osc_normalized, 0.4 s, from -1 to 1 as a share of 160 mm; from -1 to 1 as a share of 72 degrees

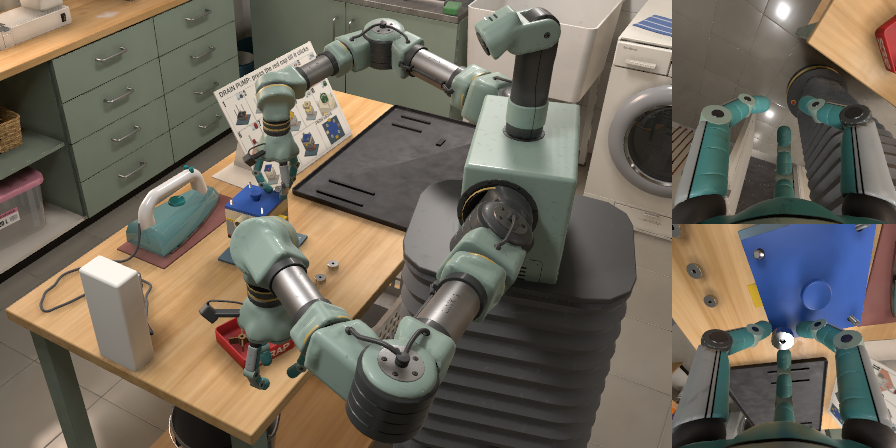R 545 -194 158, 1 0 -100, 60 -80 0, 32, tips 0 -24 147, 21 12 147, -21 12 146. L 336 403 225, 0 0 -100, 71 -70 0, 37, tips 0 27 146, 23 -13 146, -23 -13 146. Base. Camera 14 1153 1060, 23 -79 -57, -96 -28 0

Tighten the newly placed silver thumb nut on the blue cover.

[-0.002, 0.000, 0.000, -0.006, -0.003, 0.560, 0.69, 0.000, 0.040, 0.000, -0.025, -0.016, 0.000, 0.020, -0.014, 0.000, 0.000, 0.000, 0.000, 0.000, 0.000, 0.000, 0.47, 0.000, 0.000, 0.000, 0.000, 0.000, 0.000, 0.000, 0.000, 0.000, 0.000, 0.000, 0.000]
